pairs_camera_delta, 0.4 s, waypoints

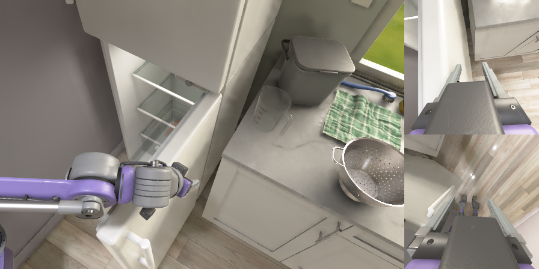R -47 332 471, -11 57 81, 1 82 -58, 80. L -44 117 714, 20 9 97, 85 48 -22, 50. Camera 1685, 11 -57 -81

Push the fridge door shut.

R: position x=-1 y=+0 z=+0 rotation rx=+0.0 ry=+0.1 rz=+0.0 | L: position x=-79 y=-31 z=+12 rotation rx=+0.8 ry=+0.0 rz=-0.5 grip=+1
